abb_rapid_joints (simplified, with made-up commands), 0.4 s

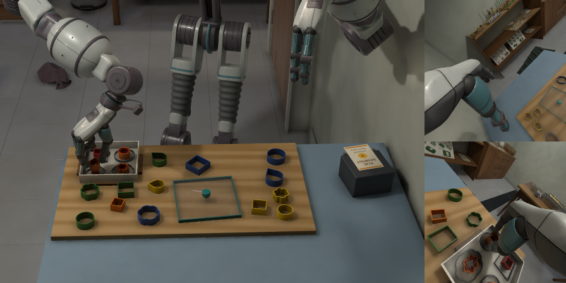R joints 86 33 -102 99 -140 92 -56, 689 -133 853, 0 0 -100, 67 -74 0, 13, tips 21 34 153, 23 81 155, 9 55 81. L joints 66 48 -12 101 51 -103 17, 714 441 1279, 0 0 -100, -100 0 0, 119, tips 21 13 152, 30 -130 154, 6 -130 154. Torso joints 540. Base. Camera 2160 613 2077, -79 -21 -58, -27 96 1
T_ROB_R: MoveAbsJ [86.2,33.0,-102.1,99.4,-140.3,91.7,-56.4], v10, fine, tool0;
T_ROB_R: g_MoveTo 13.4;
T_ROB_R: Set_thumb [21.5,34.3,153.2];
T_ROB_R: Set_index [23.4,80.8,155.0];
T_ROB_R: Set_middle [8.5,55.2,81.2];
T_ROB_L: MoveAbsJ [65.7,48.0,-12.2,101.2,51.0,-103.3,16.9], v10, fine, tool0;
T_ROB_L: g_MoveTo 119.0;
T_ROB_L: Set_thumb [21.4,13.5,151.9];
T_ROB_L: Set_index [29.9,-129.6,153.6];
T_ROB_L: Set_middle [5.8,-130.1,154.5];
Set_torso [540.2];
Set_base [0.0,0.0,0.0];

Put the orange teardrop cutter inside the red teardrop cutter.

T_ROB_R: MoveAbsJ [85.9,33.2,-102.8,99.4,-141.4,90.1,-57.5], v30, fine, tool0;
T_ROB_R: g_MoveTo 0.0;
T_ROB_R: Set_thumb [21.6,39.8,152.1];
T_ROB_R: Set_index [24.2,75.0,153.8];
T_ROB_R: Set_middle [8.5,55.3,81.1];
